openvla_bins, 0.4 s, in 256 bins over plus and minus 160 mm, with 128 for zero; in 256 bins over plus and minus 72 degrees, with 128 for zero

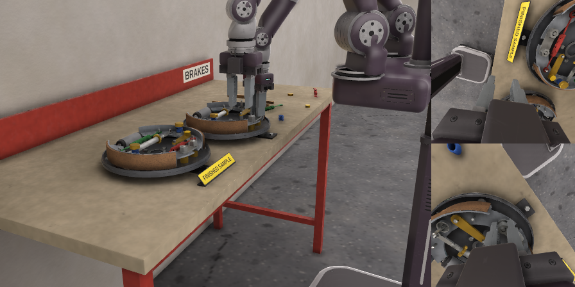R 131 -101 1364, 2 95 32, 54 26 -80, 18. L 63 -104 1091, 1 94 33, -91 -13 40, 32. Base. Camera 1269, -2 -95 -32

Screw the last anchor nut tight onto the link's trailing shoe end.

129 128 128 128 128 128 77 128 128 128 128 128 128 87 128 128 128
